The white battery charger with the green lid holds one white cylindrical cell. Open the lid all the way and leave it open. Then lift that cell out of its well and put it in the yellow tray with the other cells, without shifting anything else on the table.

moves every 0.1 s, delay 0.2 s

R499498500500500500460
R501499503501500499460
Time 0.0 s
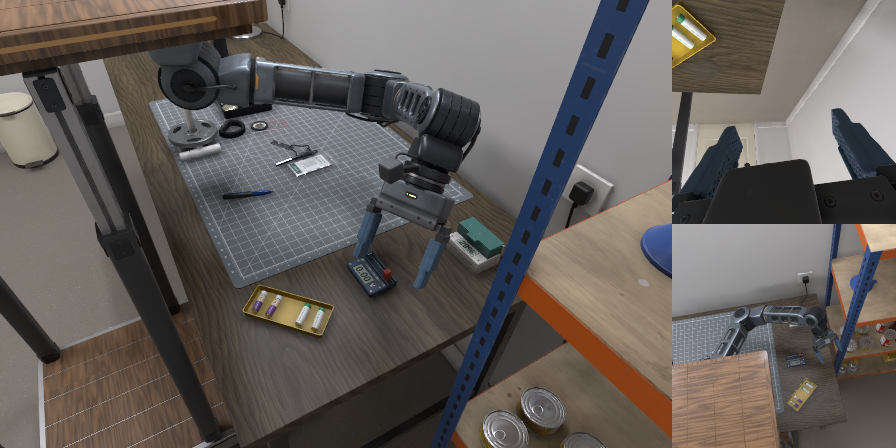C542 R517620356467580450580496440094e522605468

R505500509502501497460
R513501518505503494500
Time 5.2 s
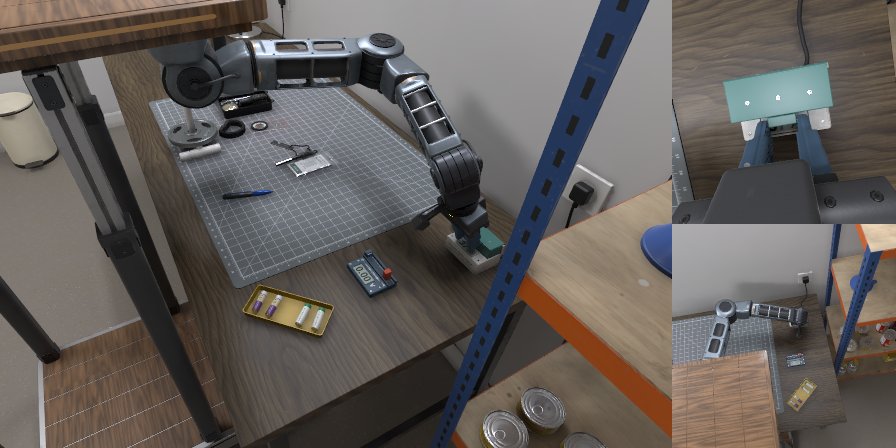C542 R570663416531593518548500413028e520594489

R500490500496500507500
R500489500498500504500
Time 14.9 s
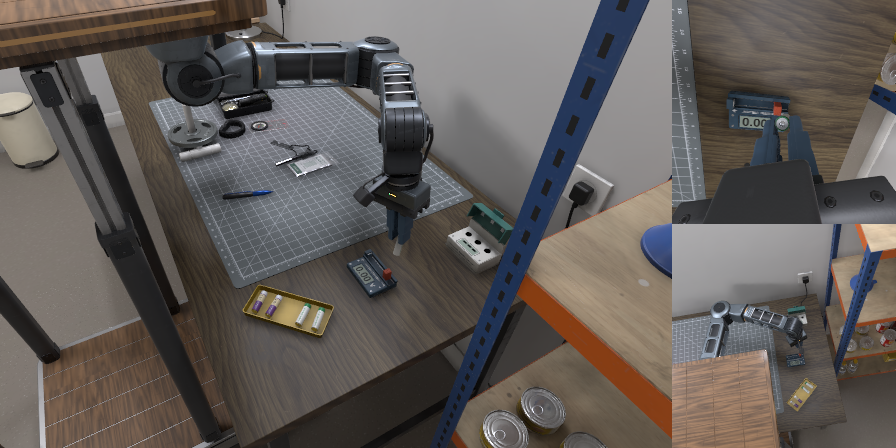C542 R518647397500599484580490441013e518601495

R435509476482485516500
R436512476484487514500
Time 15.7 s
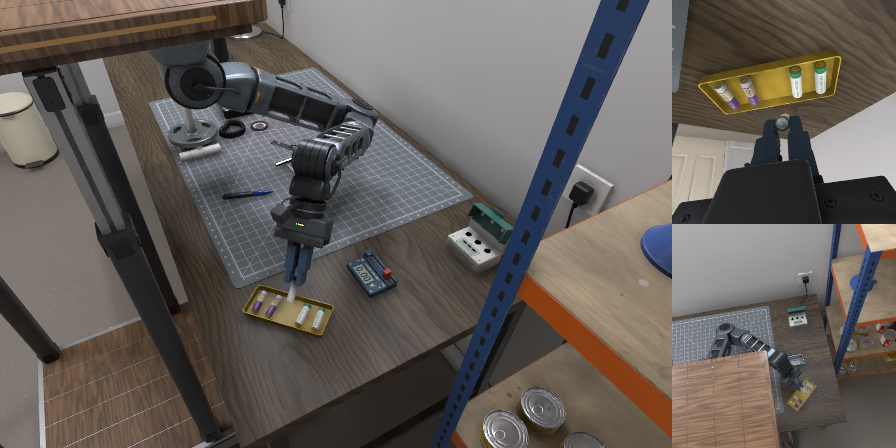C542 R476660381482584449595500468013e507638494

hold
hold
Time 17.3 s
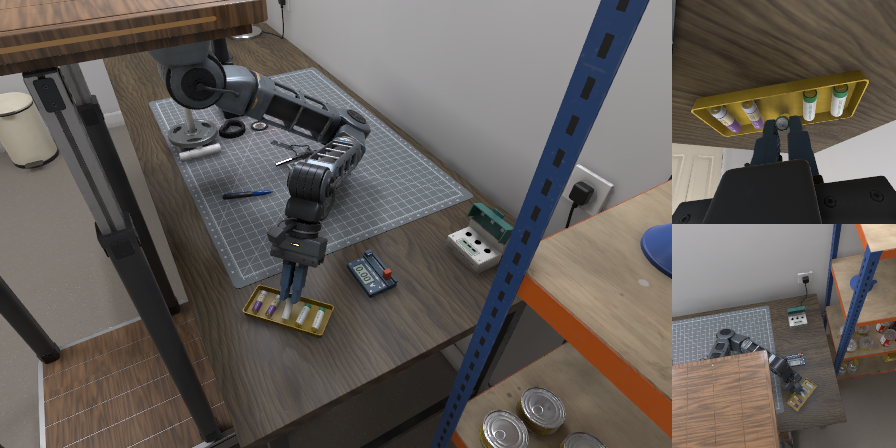C542 R476671380482584448595500468013e503644496

R500508502
R500506501
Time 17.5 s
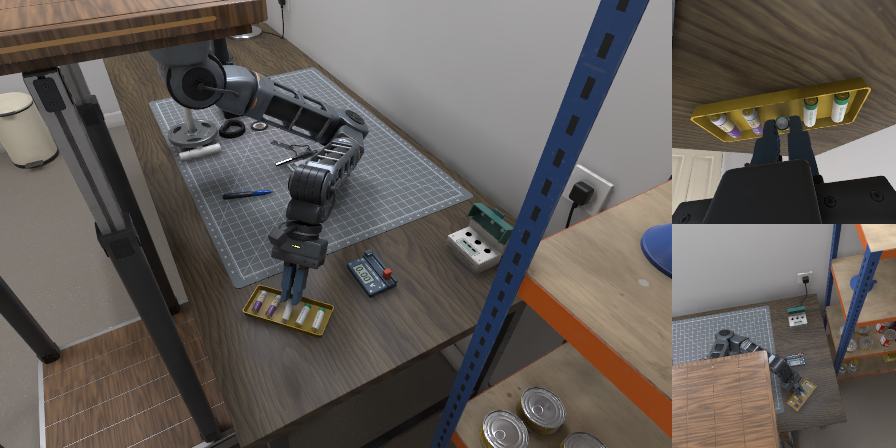C542 R476673381482584448595500468013e502645497

R499504500
R499502500
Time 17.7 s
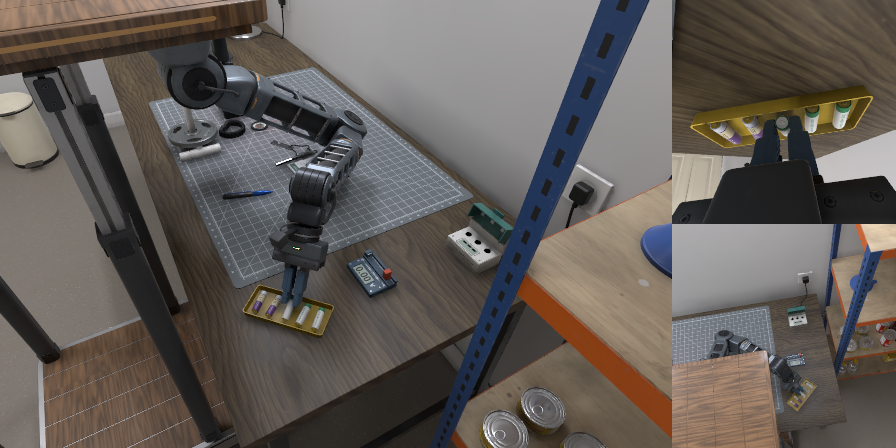C542 R476674381482584448595500468013e501645498

hold
hold
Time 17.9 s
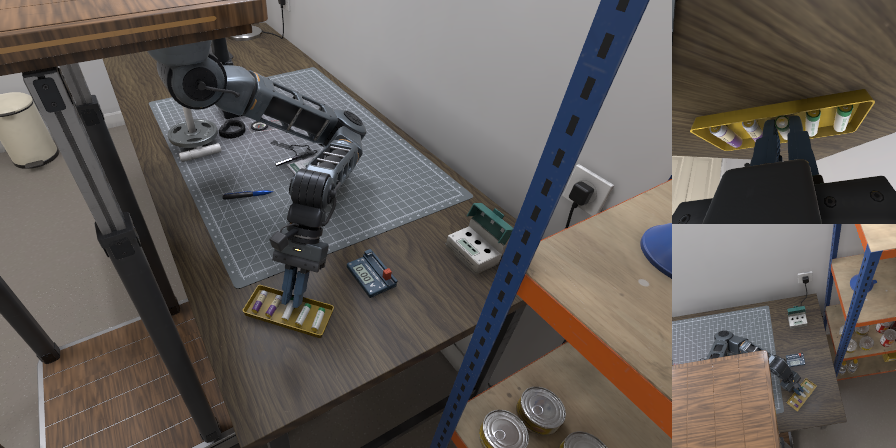C542 R476675381482584448595500468013e501646498

hold
R499499500500500500510
R499499500500500500508
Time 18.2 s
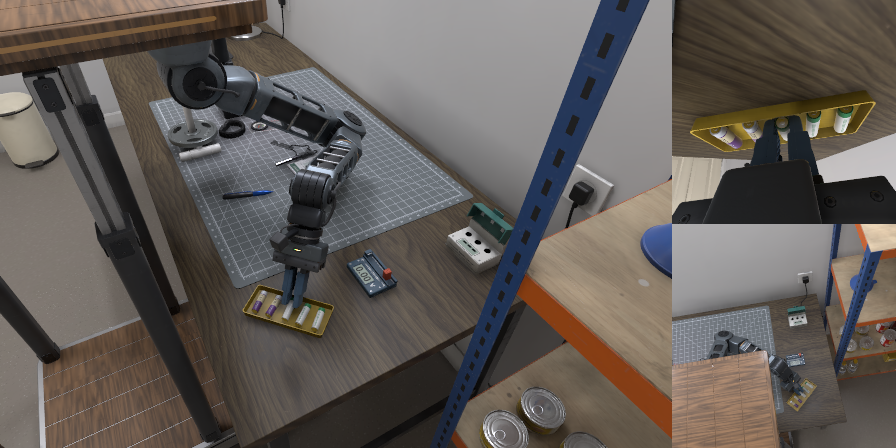C542 R476675381482584448595500468013e501646498

hold
hold
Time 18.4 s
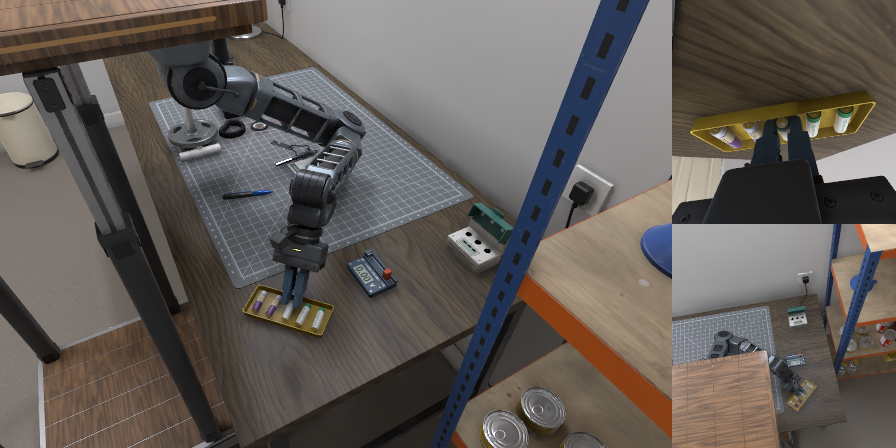C542 R476675382482583448595500468014e500646498

hold
hold
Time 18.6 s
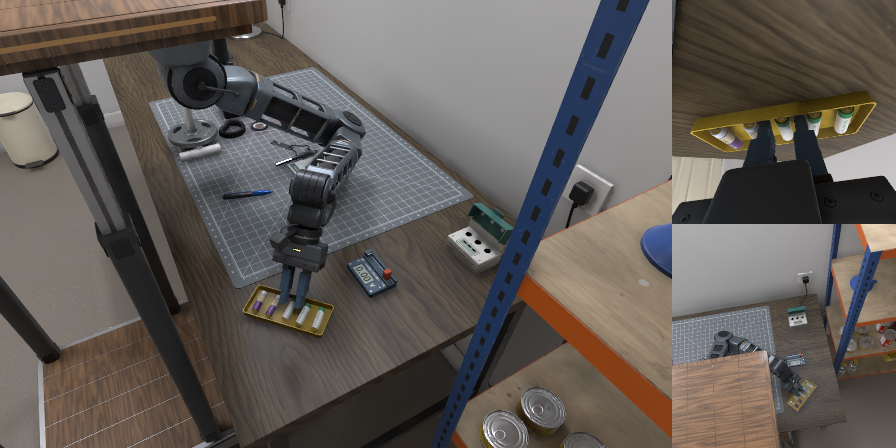C542 R476675382482584448595500468021e501646498

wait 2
R500492500
R500484502501500499500
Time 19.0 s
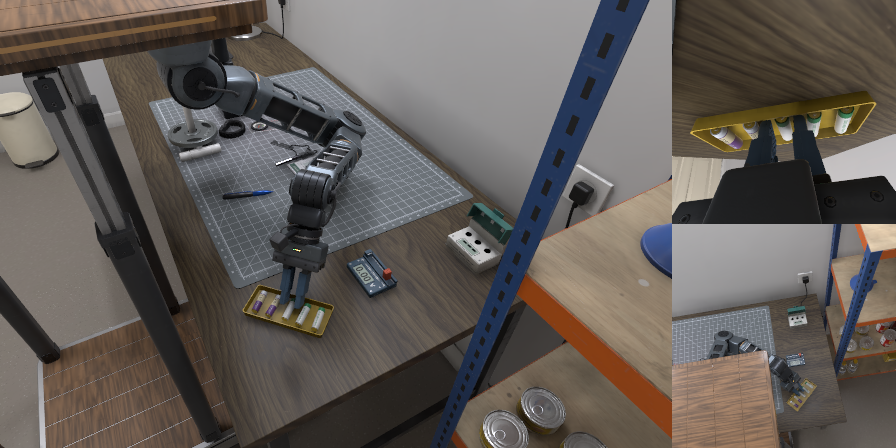C542 R476675382482584448595500468021e501646498

R501473505503500498500
R501464506506500498500
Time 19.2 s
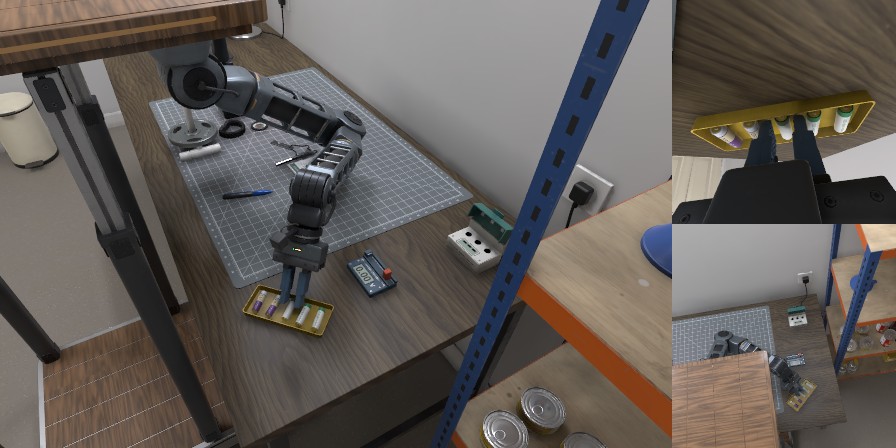C542 R476672382483584449595500468021e502644498

R502461507508500498500
R502462507508500497500
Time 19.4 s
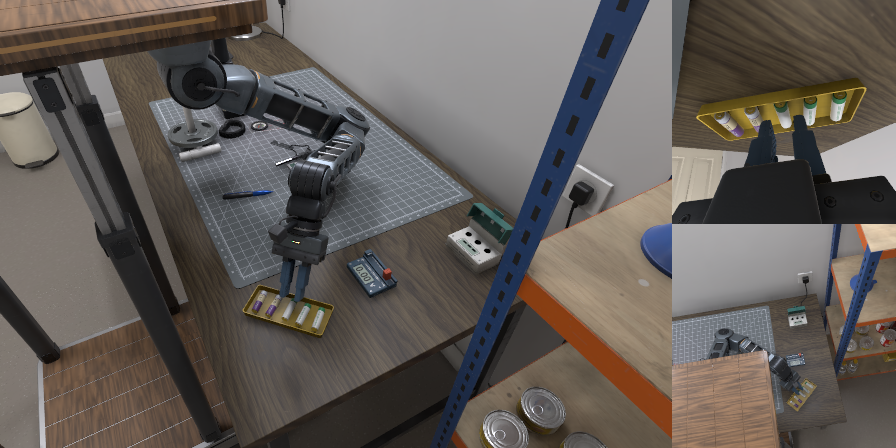C542 R477666383484586451595500468021e507638495

R502470506507500498500
R500481503505501499500
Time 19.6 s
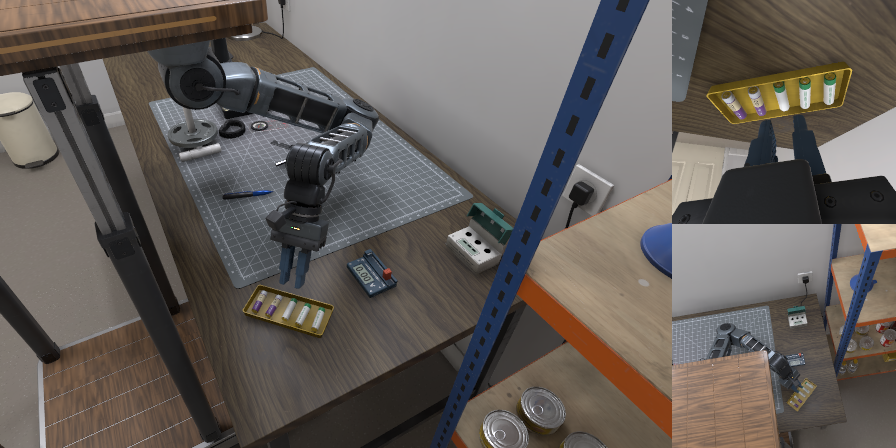C542 R477655385486589457595500468021e512629491

R499490501
hold
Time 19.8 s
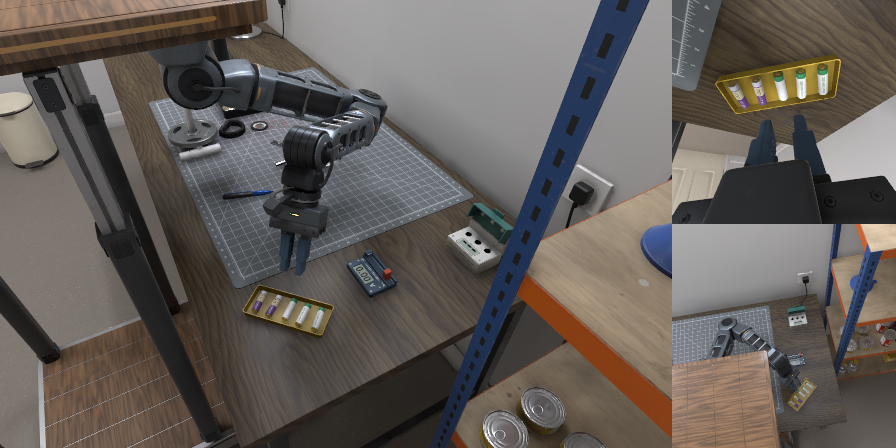C542 R477651386487591461595500468021e515624489

hold
hold
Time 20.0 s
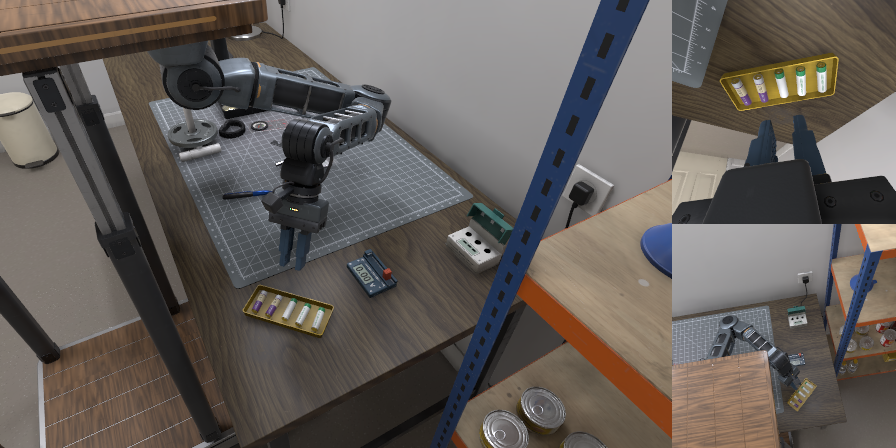C542 R477650386486591461595500468021e515623489

hold
hold
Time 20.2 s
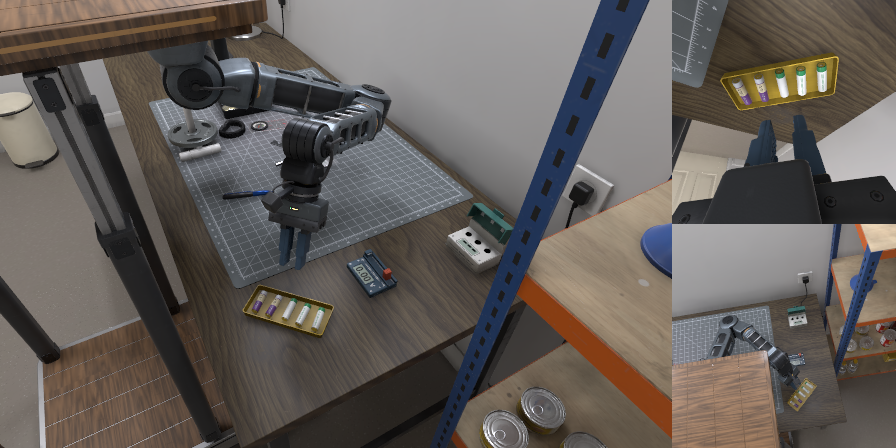C542 R477650386486591461595500468021e515623489

hold
hold
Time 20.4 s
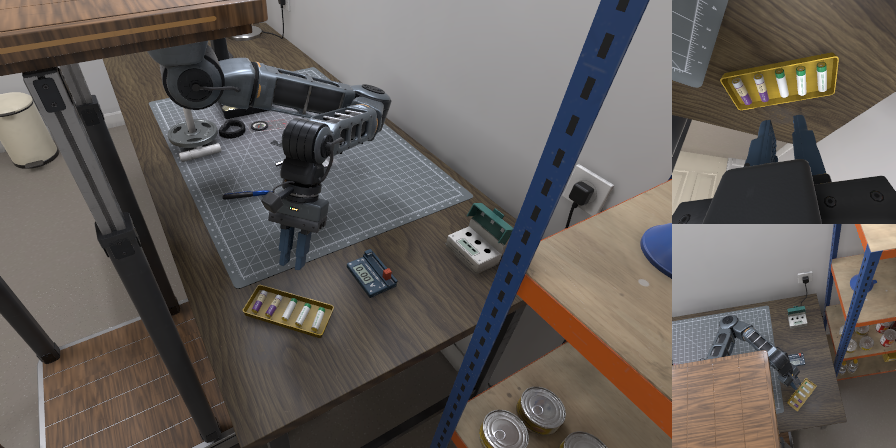C542 R477650386486591461595500468021e515623489

hold
hold
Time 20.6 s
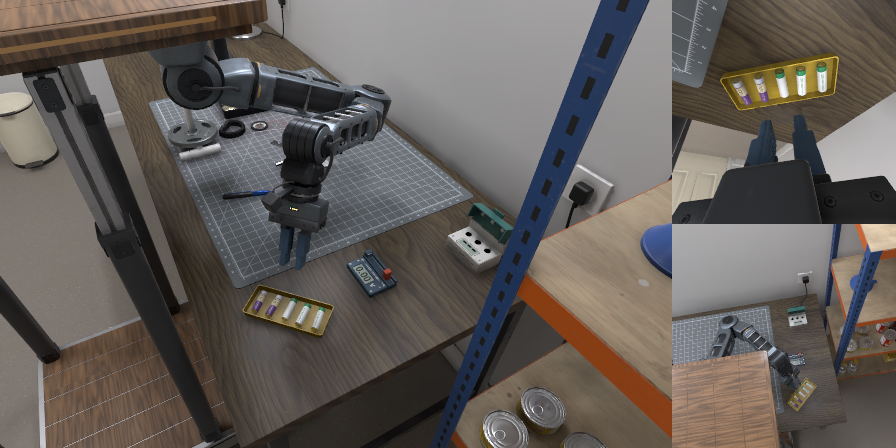C542 R477650386486591461595500468021e515623489

hold
